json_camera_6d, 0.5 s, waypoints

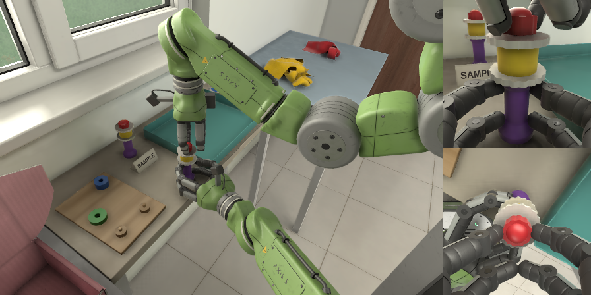R -65 -8 671, 1 76 65, 0 -65 76, 22, tips 19 -19 147, 18 20 147, -18 8 143, -18 -7 143. L -84 55 721, -64 -45 63, 77 -38 51, 17, tips 18 16 146, 18 -17 145, -18 -19 146, -18 18 146. Base. Camera 548, 6 -76 -65
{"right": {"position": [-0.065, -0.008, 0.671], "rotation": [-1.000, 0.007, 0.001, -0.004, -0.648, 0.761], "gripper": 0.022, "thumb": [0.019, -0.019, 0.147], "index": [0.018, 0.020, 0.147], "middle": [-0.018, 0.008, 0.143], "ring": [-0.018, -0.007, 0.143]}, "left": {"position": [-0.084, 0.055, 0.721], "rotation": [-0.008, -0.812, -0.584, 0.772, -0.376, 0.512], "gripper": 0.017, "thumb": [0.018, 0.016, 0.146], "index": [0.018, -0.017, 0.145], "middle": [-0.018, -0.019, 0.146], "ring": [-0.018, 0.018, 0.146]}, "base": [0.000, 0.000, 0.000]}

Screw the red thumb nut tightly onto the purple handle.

{"right": {"position": [-0.066, -0.012, 0.675], "rotation": [-0.962, 0.183, -0.203, -0.274, -0.633, 0.724], "gripper": 0.033, "thumb": [0.019, -0.025, 0.147], "index": [0.018, 0.026, 0.147], "middle": [-0.018, 0.018, 0.144], "ring": [-0.018, -0.017, 0.144]}, "left": {"position": [-0.084, 0.056, 0.721], "rotation": [-0.008, -0.811, -0.585, 0.772, -0.377, 0.511], "gripper": 0.002, "thumb": [0.019, -0.016, 0.127], "index": [0.017, 0.028, 0.112], "middle": [-0.019, 0.027, 0.115], "ring": [-0.019, -0.025, 0.119]}, "base": [0.000, 0.000, 0.000]}
